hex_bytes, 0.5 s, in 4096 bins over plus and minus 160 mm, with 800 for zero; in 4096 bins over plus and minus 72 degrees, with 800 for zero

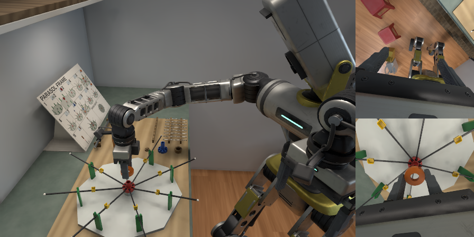R -151 570 605, 0 100 0, 2 0 100, 42. L 258 379 315, 0 100 0, -43 0 90, 110. Base. Camera 701, 2 52 86, 100 -3 0

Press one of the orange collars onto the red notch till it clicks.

81280EA08800800800B64800800800800800800000800800800
